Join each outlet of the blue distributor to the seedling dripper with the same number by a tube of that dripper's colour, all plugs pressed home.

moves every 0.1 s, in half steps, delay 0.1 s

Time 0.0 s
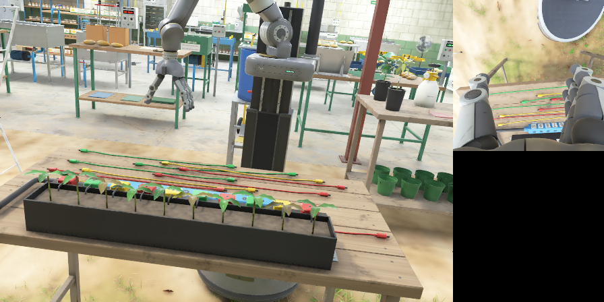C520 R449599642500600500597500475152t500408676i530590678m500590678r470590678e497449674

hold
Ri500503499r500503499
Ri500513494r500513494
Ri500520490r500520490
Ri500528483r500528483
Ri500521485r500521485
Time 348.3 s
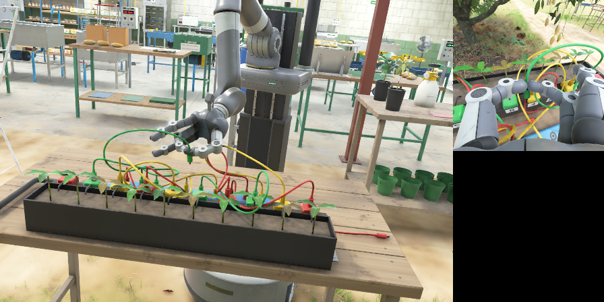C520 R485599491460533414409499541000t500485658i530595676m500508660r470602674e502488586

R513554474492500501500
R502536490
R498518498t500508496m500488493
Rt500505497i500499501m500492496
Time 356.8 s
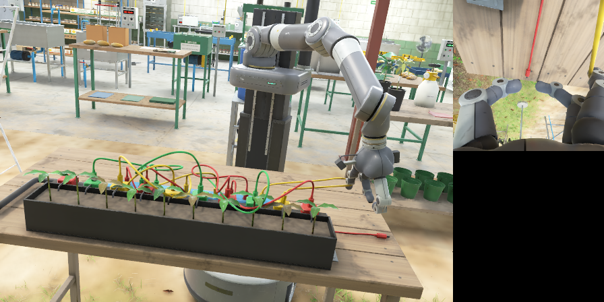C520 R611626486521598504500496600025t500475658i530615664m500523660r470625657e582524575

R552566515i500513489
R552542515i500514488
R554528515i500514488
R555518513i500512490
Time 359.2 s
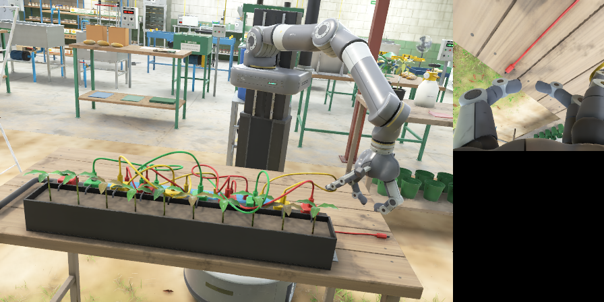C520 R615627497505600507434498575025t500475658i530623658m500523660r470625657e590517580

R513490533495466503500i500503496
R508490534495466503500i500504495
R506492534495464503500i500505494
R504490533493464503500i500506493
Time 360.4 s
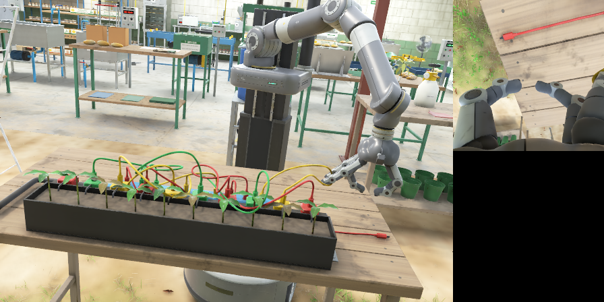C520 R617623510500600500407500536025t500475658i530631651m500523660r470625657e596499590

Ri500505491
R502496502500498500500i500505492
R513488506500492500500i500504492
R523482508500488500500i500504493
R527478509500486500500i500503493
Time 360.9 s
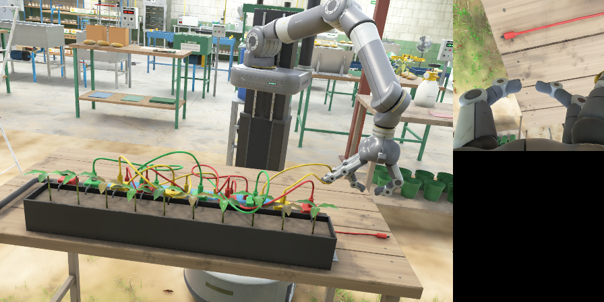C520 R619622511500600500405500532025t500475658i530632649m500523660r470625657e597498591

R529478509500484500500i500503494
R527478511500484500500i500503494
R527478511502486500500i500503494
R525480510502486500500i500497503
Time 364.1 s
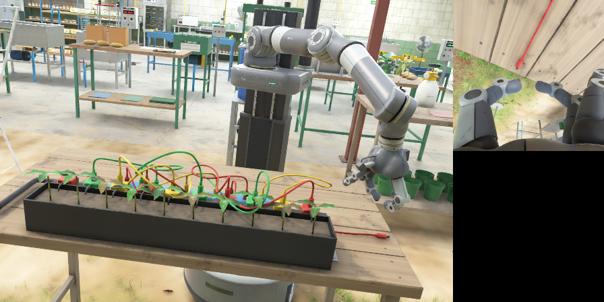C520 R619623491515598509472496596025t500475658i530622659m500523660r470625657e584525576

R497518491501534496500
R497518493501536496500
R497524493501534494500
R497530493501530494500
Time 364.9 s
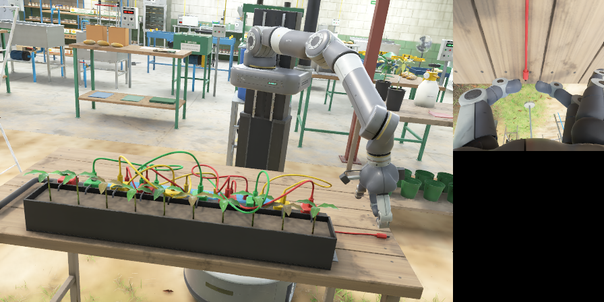C520 R618635488523597503511495599025t500475658i530622659m500523660r470625657e584529576

R500500498500500500500
hold
hold
R498502502
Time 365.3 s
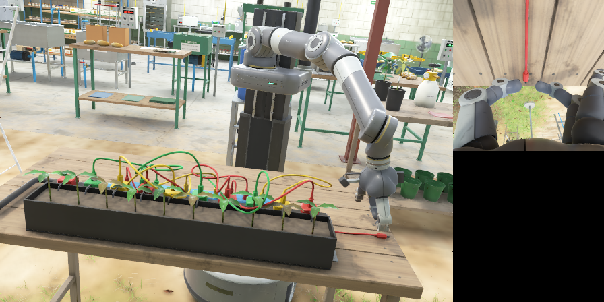C520 R618635488523597503511495599025t500475658i530622659m500523660r470625657e584530576

R500520502
R502536500
R500540498
R500532498
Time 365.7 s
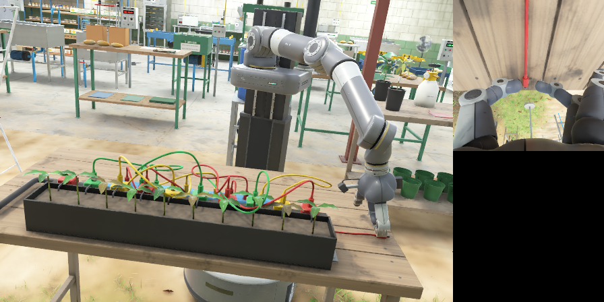C520 R618642488523597503511495599025t500475658i530622659m500523660r470625657e582535575

R500528502
R500524502
R500514498
R500506498
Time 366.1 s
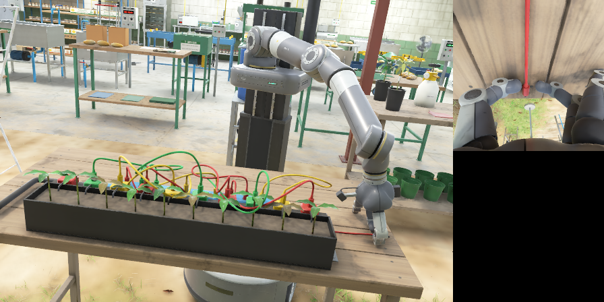C520 R618646488523597502511495599024t500476657i530622659m500523660r470625657e581540575

hold
hold
Rt500504501i500502498m500495500
hold
Rm500495500
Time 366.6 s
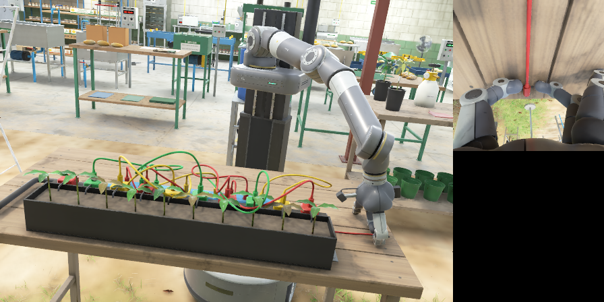C520 R618646488523597502511495599018t500479657i530622660m500520660r470625657e581540575

Rt500503500m500495500
Rm500495500
Rt500503500m500495500
Rt500503501m500495500
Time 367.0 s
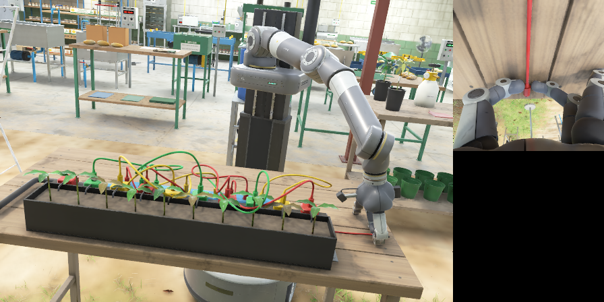C520 R619646488523597502511495599010t500481657i530621660m500514660r470625657e581540575

Rt500503501m500495500
Rt500499501m500495500
Rt500500499m500498498r500499501
Rt500502498i500500499m500495496r500494505
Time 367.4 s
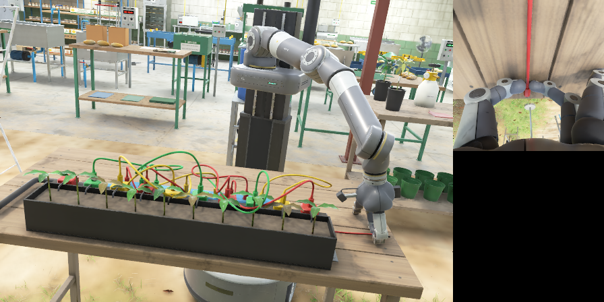C520 R619646488523597502511495599005t500482657i530621660m500511660r470625657e581540575

Rt500503498i500498502r500493506
R498500502t500505498i500496503m500494497r500492506
R498498502t500505499i500496503m500493497r500492506
R503486505i500495504r500492506
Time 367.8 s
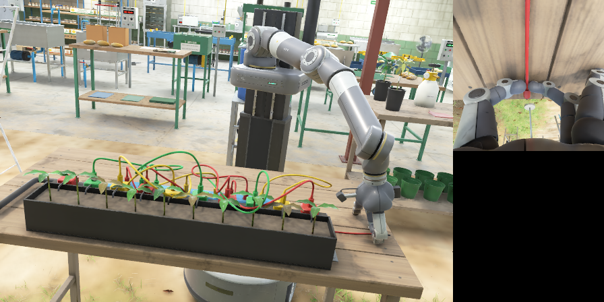C520 R618646489523597503511494599002t500484657i530618663m500509659r470616664e581540575

R509472516t500505498i500496503m500492496r500492505
R517458533t500506497i500497502m500491495r500492505
R521448554i500498501m500491496r500492505
R522450571t500507497i500499501m500490495r500492505
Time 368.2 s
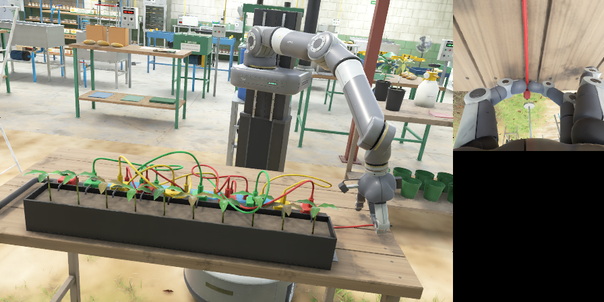C520 R621638495523597502511495599001t500484657i530608670m500509659r470606671e589523579

R519466589m500489494r500492504
R515482602t500508496i500502499m500488493
R514492610502498502500i500501499m500489494r500496502e551430559
R512496610501496504500m500488493r500496502e552444564
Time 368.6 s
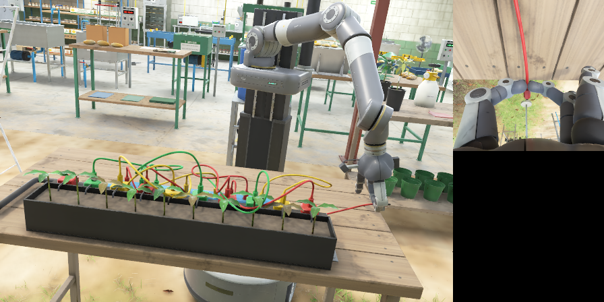C520 R625633516523597502511496599000t500485657i530608670m500508659r470598675e598502590

R512496608501496504500t500508496
R510496607503496505500i500497502
R508496607503496507500t500507497i500495503m500489495
R504496606501494506500t500505498m500492496r500499500
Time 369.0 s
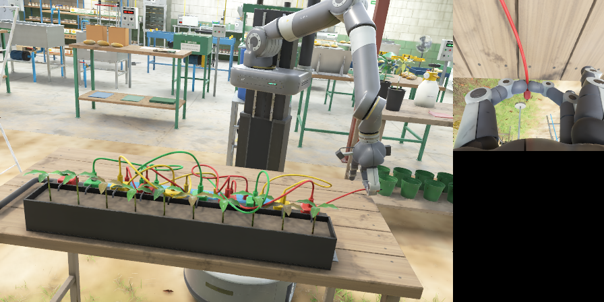C520 R628632540520598503508496600000t500485657i530605672m500508659r470595676e605490603

R492496606501494508500t500506497i500498501m500491495
R471494600503492509500t500505497i500498501m500492495
R447494586503492509500t500506497m500490495
R425494568502492511500t500507496i500498501m500489494
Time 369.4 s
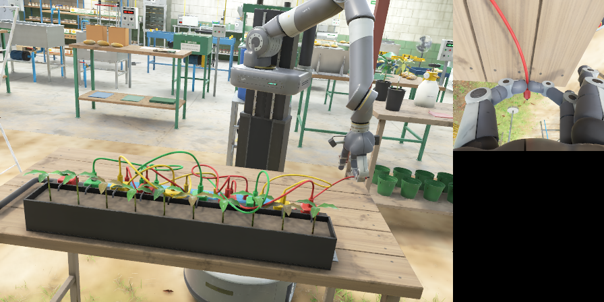C520 R622631562514599503503496600000t500485658i530602673m500508660r470594676e605479612

R408494549500492510500t500506497m500490495
R397494531501494508500t500507496m500489494
R392494516501494508500t500508496i500498501m500488493
R393494510501494508500t500509495m500487492
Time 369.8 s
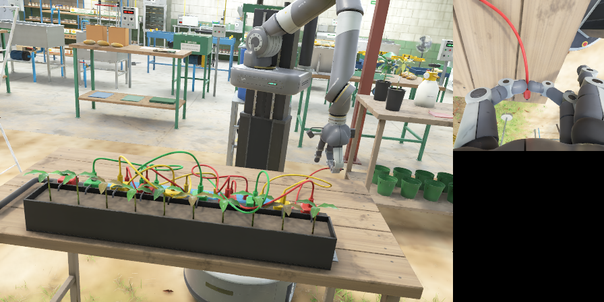C520 R600630570508600503498497600000t500485658i530601674m500508660r470594676e598472611

R395494510501494508500
R393496510501494508500i500499500
R391496508500496510500
R393496510500496510500i500499500
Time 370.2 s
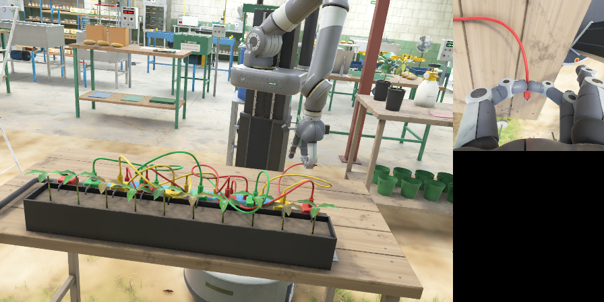C520 R576629572501600504494497600000t500485658i530599675m500508660r470594676e588469606

R395494510498494510500i500497501
R393494508498494510500
R393494510500496510500i500497501
R395496510500496510500
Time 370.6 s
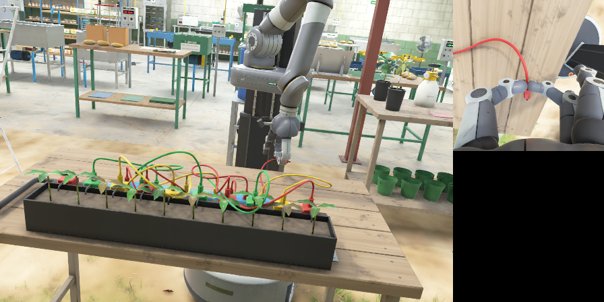C520 R553627574495600503490497599000t500485658i530596676m500508660r470594676e577466602

R393494508498496510500
R393494510498496510500e435492479
R393494510498496510500
R393494510498494512500
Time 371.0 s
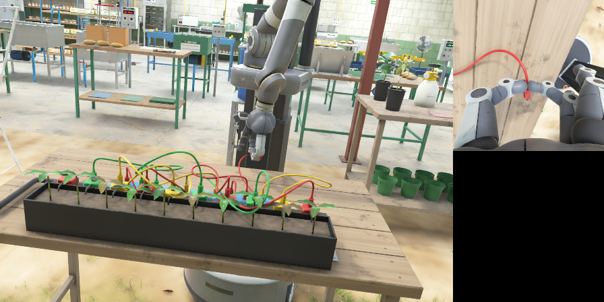C520 R529626576488599501486497599000t500485658i530595676m500508660r470594676e563464597

R395494510498496512500
R395494508498496512500
R393494508498496512500
R393492508498496512500
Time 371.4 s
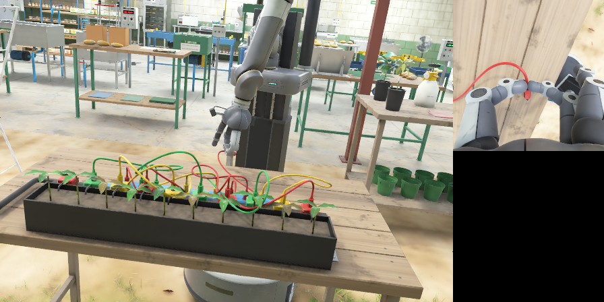C520 R505625578480598499483497598000t500485658i530595676m500508660r470594676e548464594

R395492508498496512500
R395492508496496513500
R393494508496496513500
R393492508498496514500
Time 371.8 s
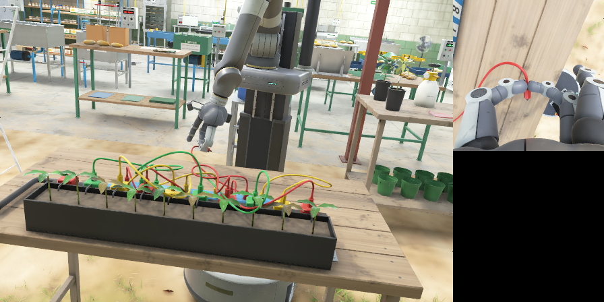C520 R482623580471596496479498598000t500485658i530595676m500508660r470594676e532464595

R395492508498498514500
R395492508496498513500
R393492508496496513500
R393492510496496513500
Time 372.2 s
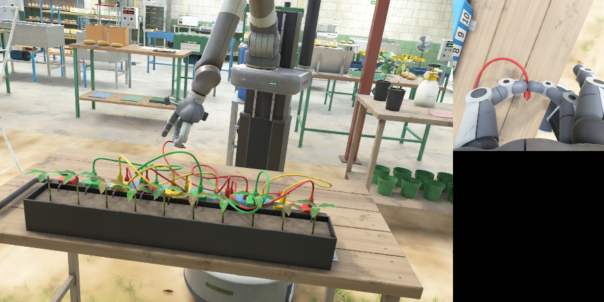C520 R458622581462592493477498597000t500485658i530595676m500508660r470594676e518465597

R395492506496496513500
R395492506495498515500
R395492508495498515500e443516515
R395492508495496515500e442518519
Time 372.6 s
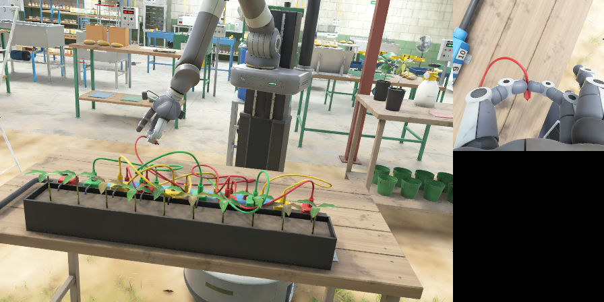C520 R434620583453588490475498597000t500485658i530595676m500508660r470594676e504468601

R395492508495496515500e441518522
R395492508493498515500e441520522
R396492505493498517500e443524523
R403490496492496521500e453526514
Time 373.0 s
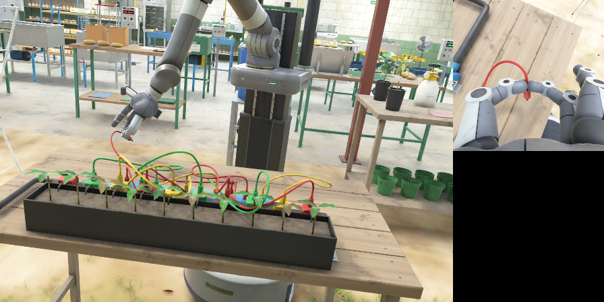C520 R411618584443581485473499596000t500485658i530595676m500508660r470594676e491473606

R427486473491496527500e477530492
R464482449491496531500e508530463
R520484430489496531500e545526439
R566486424489496527500
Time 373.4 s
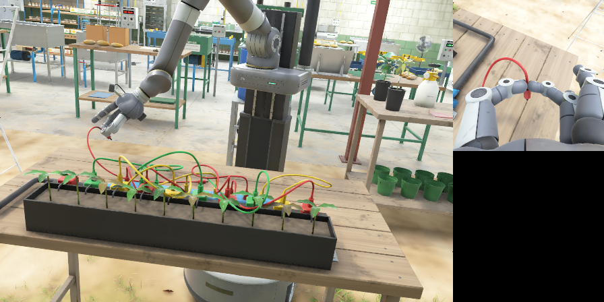C520 R402615575429567478470500595000t500485658i530595676m500508660r470594676e492478600

R585488427492496523500
R589490430495498519500
R589492432495500517500
R589492430493498517500
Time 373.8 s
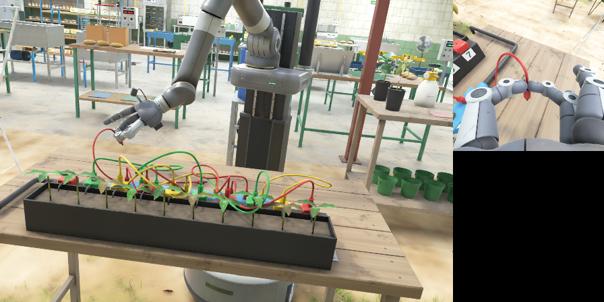C520 R420612559421555473468500595000t500485658i530595676m500508660r470594676e508481588

R589492432493498517500
R586492434495498517500
R586490434495498515500
R586490434496500513500
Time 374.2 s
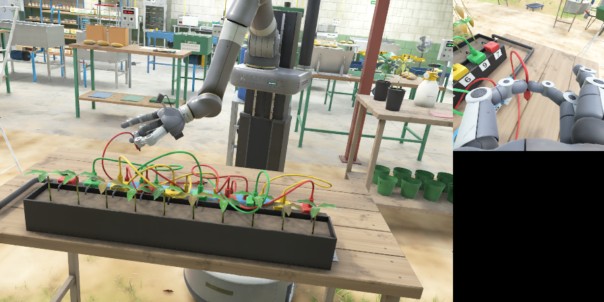C520 R439610544415544470466500594000t500485658i530595676m500508660r470594676e526486580

R584490433496500511500t500507496i500499500m500489494
R584498433496500510500t500506497m500491495
R580514433497498508500t500504498i500499501m500494497
R567532438497498508500
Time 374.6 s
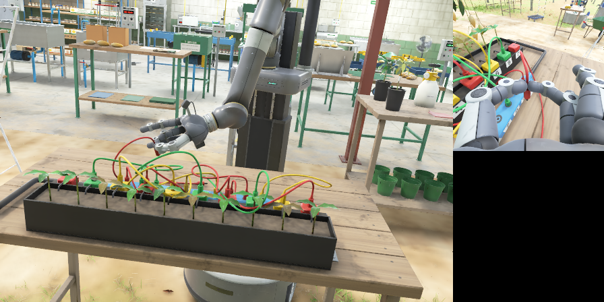C520 R457609530413537468466500594000t500485658i530594676m500508660r470594676e541491575

R542556454
R521568469498500502500
R507556483i500501499
R501536492
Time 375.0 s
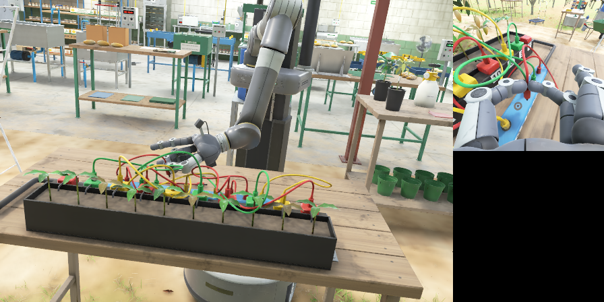C520 R464622522412534468466500594000t500485658i530594677m500509660r470594676e545505570

R500518498
Rm500492496
Rt500506497m500491495
Rm500490494
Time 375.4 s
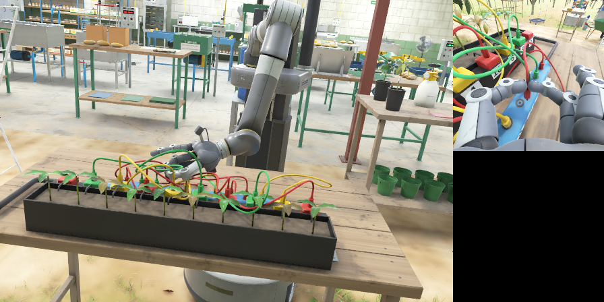C520 R464624522412535468466501594000t500485658i530595676m500509660r470594676e545507570

Rt500507496m500488494
Rt500508496m500487493
Rt500509495m500487492
Rm500487492
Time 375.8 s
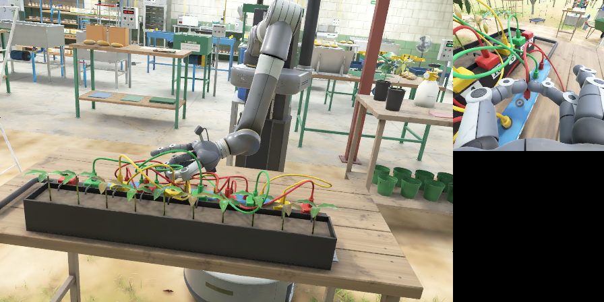C520 R464624522412535468466501594000t500485658i530595676m500508660r470594676e545507570

R505502493
R511502482
R514504480t500508496m500488493
R510504488t500505497i500499501m500492496
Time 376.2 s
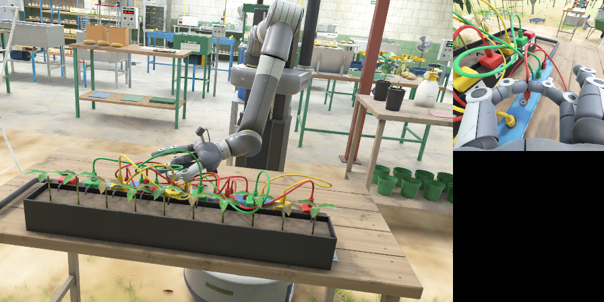C520 R465625519412535468466500594000t500485658i530595676m500508660r470594676e546508569

R503506494t500504498m500493497
R498508498t500505497m500493496
R496510497t500506497m500491495
R496510497t500507496m500490494
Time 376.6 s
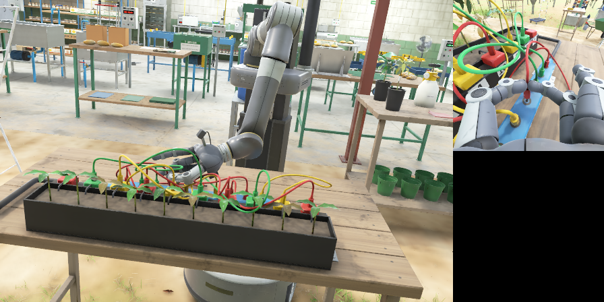C520 R466626518412535468466500594000t500485658i530594677m500508660r470594676e546510569

R496510499i500501499m500488493
R498510502t500509495m500487492
R504510503
R511508506t500506497i500503499m500491495r500503499
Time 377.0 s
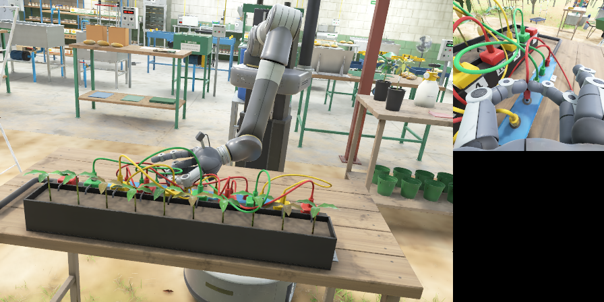C520 R465628518412535468466501594000t500485658i530595676m500508660r470594676e546511568

R517508509t500504498i500507497m500494497r500507497
R520510512i500511495r500511494
R520512512t500505497i500510495m500493496r500510494
Ri500507496r500508496
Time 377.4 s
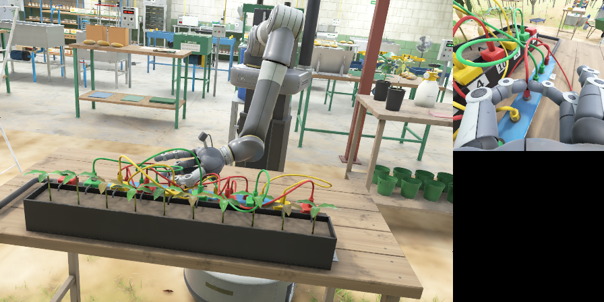C520 R468628519412534468466501594001t500484659i530605672m500508661r470604671e548511569

Ri500505497r500506497
hold
Rt500507496i500501499m500492496
Rm500492495r500499500
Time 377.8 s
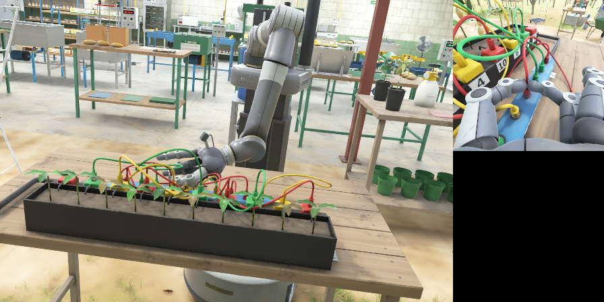C520 R468628519412534468466501594001t500484660i530609669m500508661r470609669e548511569

Ri500498501m500491495r500498501
R507516507i500498501m500493496r500497501
R509526508
R510536510m500492496r500500501
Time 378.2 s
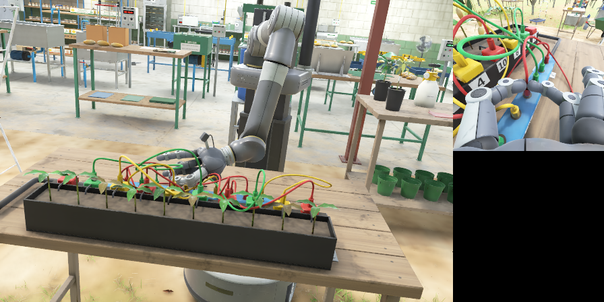C520 R468629519412534467466502594001t500484659i530607670m500508660r470606670e548512568

R510542512m500491495r500500501
R508542512t500508495i500499501m500490494r500499501
R509544510t500509495i500498501m500489494
R509546510i500496502m500488493r500498501
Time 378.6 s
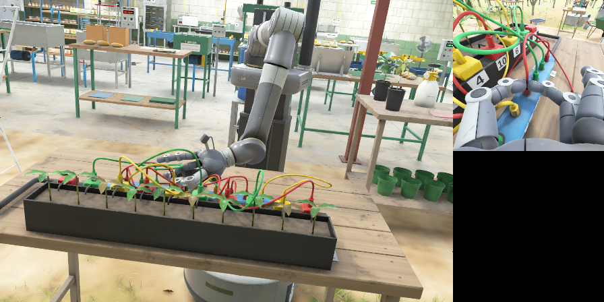C520 R468630519412534467466502594001t500484660i530606671m500508660r470606671e548514568

R507546507t500510494i500496502r500496502
R505538507i500496502m500488493r500495502
R501522504t500511494i500496502m500487493r500495503
R499512504i500495503m500486493r500495502
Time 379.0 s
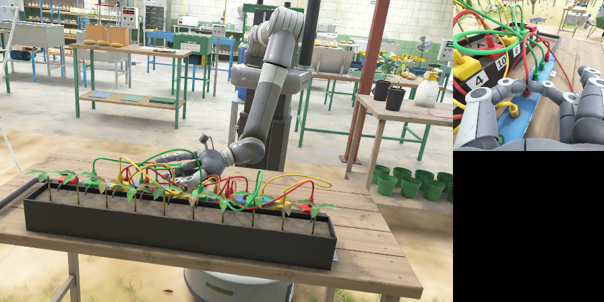C520 R468630519412535467466502594001t500484659i530601673m500508659r470601673e547513568

R497504504t500511493i500495503r500495502
R498502502
hold
R498502502i500498501r500498501
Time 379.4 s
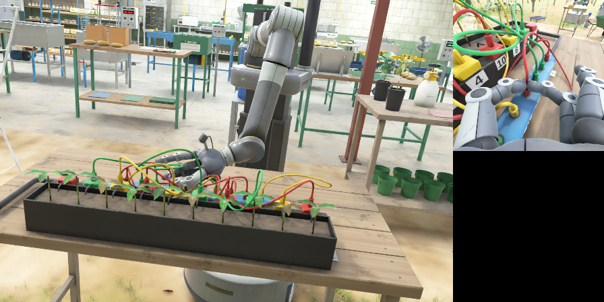C520 R468630519412536468466501594000t500484660i530596676m500507660r470596675e548512568

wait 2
R498500502t500509494i500502499m500489493r500502499
R500500502t500502496i500514492m500499497r500513494
Rt500494498i500523486m500511500r500522487
R500496502t500492499i500518489m500515501r500521487
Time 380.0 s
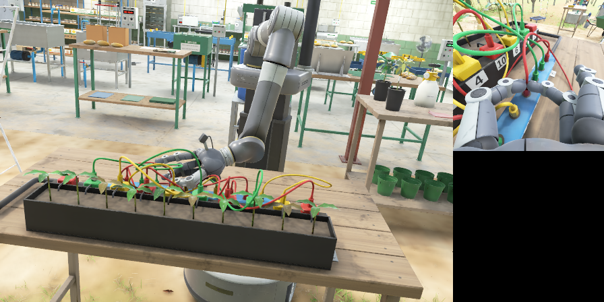C520 R468630519412535468466501594002t500483659i530603672m500508659r470602673e548512568

R502476502t500492499i500516489m500515501r500516489e499482504
R506454503t500493500i500510492m500508501r500511491e498460510
R509444510499500496500t500495500m500502500
R507448517498500487500t500497500r500503497
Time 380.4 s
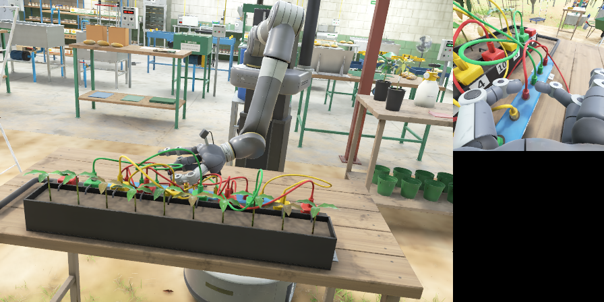C520 R468623520412535468466501594025t500475658i530623659m500523660r470622659e547503571

R503460521498502477500t500501500
R500474522496502467500
R501480520494502464500
R503482521494500462500
